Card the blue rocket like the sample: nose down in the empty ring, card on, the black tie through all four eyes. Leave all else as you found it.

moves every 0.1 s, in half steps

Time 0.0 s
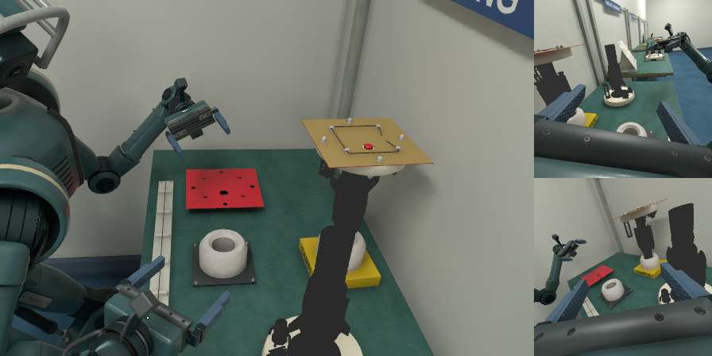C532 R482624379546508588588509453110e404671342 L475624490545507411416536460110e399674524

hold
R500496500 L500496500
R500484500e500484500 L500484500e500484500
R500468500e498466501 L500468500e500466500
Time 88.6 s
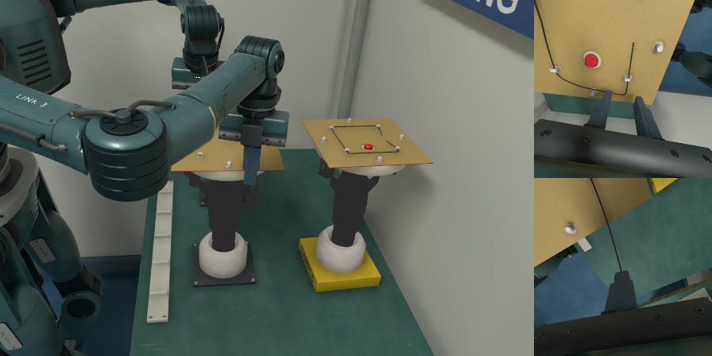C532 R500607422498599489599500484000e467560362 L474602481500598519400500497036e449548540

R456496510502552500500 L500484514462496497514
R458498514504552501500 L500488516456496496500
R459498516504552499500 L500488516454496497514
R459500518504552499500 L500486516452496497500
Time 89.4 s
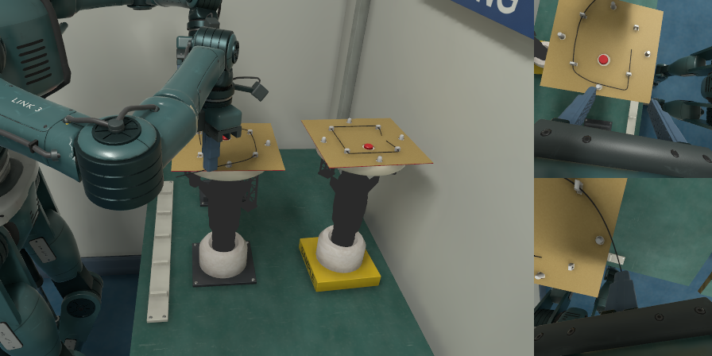C532 R482606431498600498558500418000e466561359 L474596489507587452400502490082e423560570

R466500538503552496500 L501482518454498497514
R470500542502552498500 L501480520454498497500
R473502545502552500500 L501480520454496495514
R475502547500552500500 L503478521454494495500
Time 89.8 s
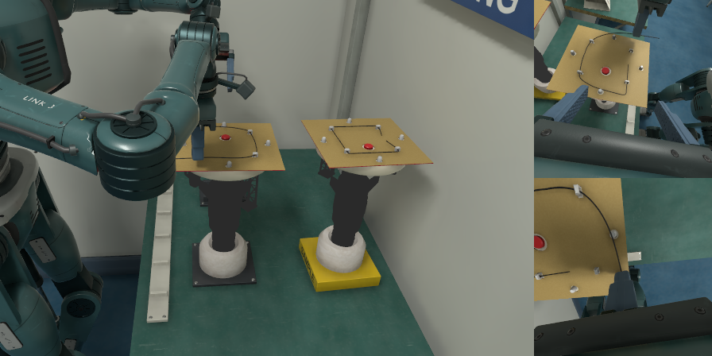C532 R475606441499600500522500402000e468562365 L474591493510565425401501488104e409565577

R478502551500552500500 L503478521456496496508
R484500554500552500500 L501482518464496497500
R490502555500552502500 L502488514474498498500
R496502556500552502500 L501494506486500500500
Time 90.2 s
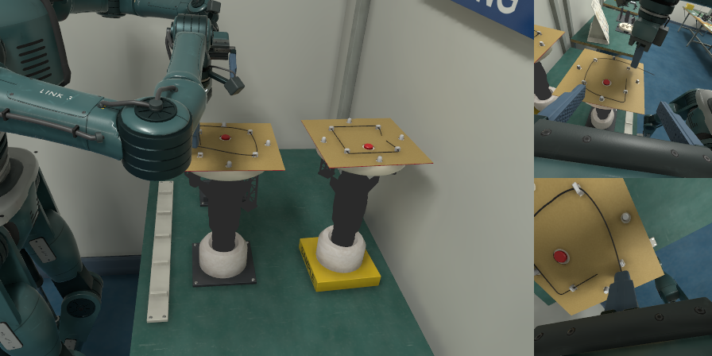C532 R472607453499600500482500402000e472563377 L475588497512544411401500486110e401569580

R500502557500552500500 L502498500496500499500
R503502551500546500500
R504500543500540500500
R504500525500530500500
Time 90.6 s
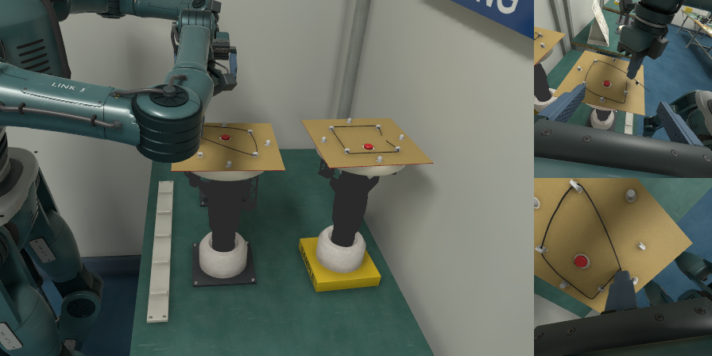C532 R473607464499600500451500413000e473563388 L475587497513544411401500486110e400569580

R505500505498524498500
R506498471495526493500
R505494440493528491500e497484453
R506494428491528491500e496464445
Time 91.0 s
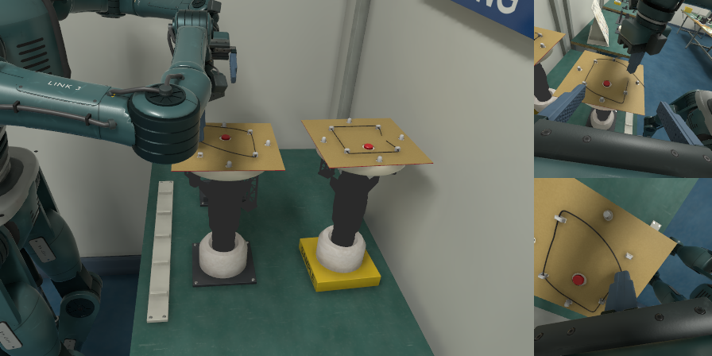C532 R474606457503600497436499423000e473561384 L475587497513544411401500486110e400569580

R510496429491526491500e494464447 Le500496502
R517496436491526493500e493478452
R525496441493526495500
R530498446494526497500
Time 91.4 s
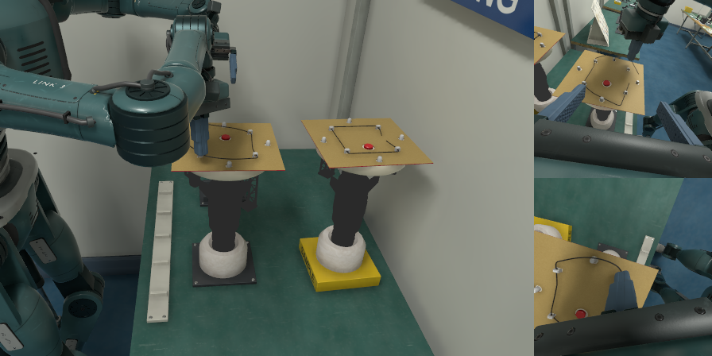C532 R478606441508599489421499439000e471556373 L475588497512544411401500486110e401569580

R533498450496524497500
R533500456494522497500
R528502464491520495500
R515506480489512494500
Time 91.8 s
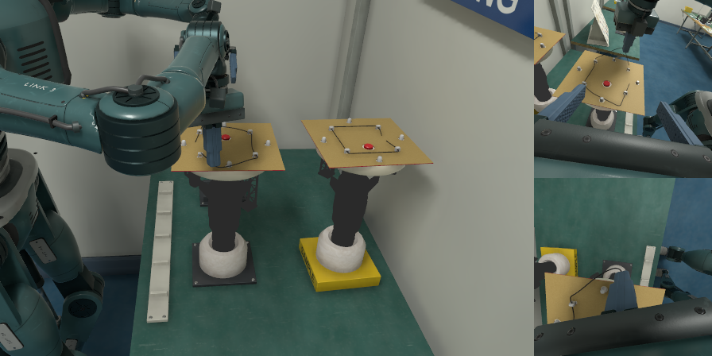C532 R485606432508598482412499453000e469555367 L475588496513544411401500486110e401569580

R505506495489504494500e504484513
R500504502
hold
hold
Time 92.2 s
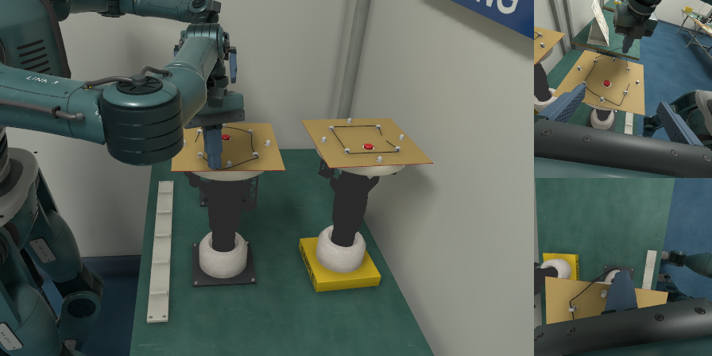C532 R485607432510597479412499453000e470553369 L475588497513544411401500486110e400568580

hold
R499498506496498497500
R497498510494496497500e505480521
R497500510494496497500e504478515
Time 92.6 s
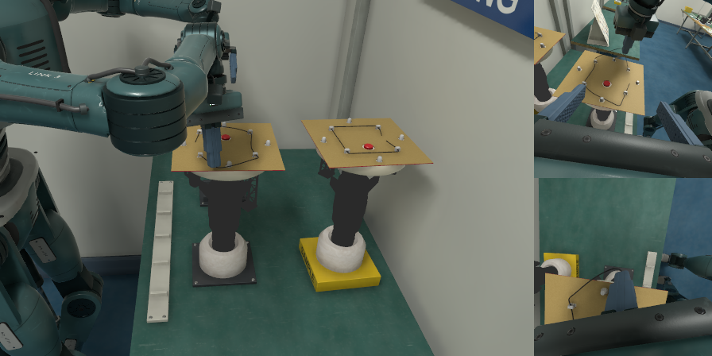C532 R484606434512596476412499452000e471551371 L475587497513544411401500486110e401568580

R497500508e502482512
R497502506
hold
R500500500
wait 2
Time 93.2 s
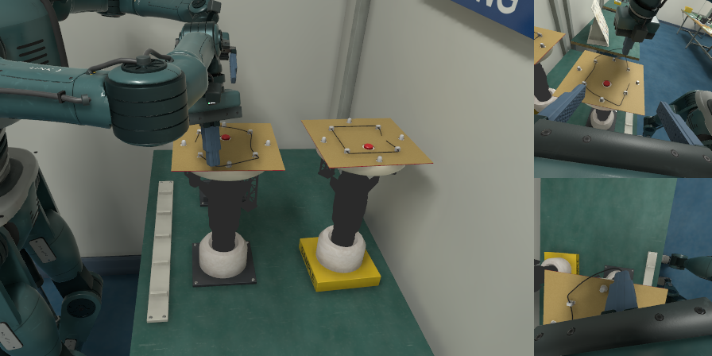C532 R484607435513596476413499451000e471549373 L475588497512544411401500486110e401568580

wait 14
R500500502
R497502504
R495504507502502500500
R492504513502504500500
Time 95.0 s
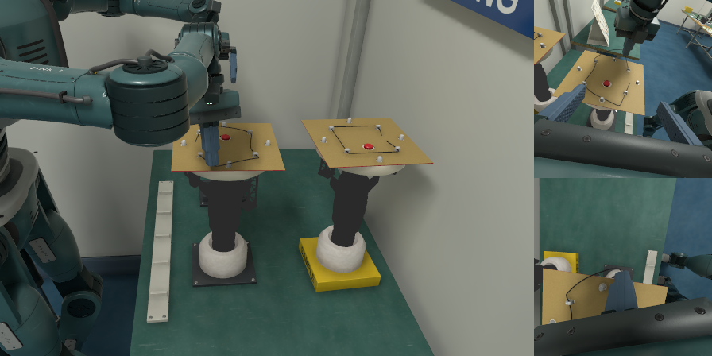C532 R483607436512596476412499452000e471550373 L475588497513544411401500486110e401568580

R489504517500506502500
R488504516500508502500
R487504518504510501500
R487506518506512501500
